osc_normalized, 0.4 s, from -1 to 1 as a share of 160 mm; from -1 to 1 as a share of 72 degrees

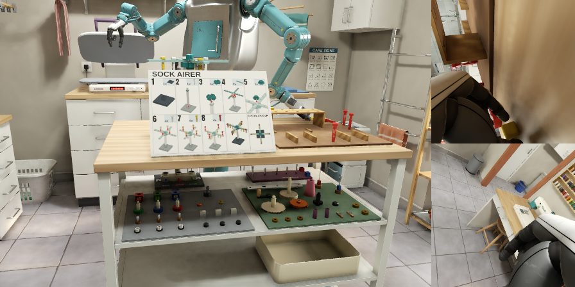R 377 -421 1235, 5 0 -100, 100 0 5, 27, tips 15 18 124, 15 76 125, 6 44 75. L -47 527 895, -67 38 -64, -50 -87 1, 17, tips 15 -25 125, 15 -69 126, 6 -43 74. Base. Camera 1550 1126 1208, -78 -57 -27, -59 80 2

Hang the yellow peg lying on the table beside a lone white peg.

[0.000, 0.000, 0.000, 0.000, 0.000, 0.000, 0.44, 0.000, 0.000, 0.000, 0.000, 0.000, 0.000, 0.000, 0.000, 0.000, 0.000, 0.000, 0.000, 0.000, 0.000, 0.000, 0.84, 0.000, -0.040, 0.000, 0.001, 0.035, 0.000, 0.000, 0.000, 0.000, 0.000, 0.000, 0.000]
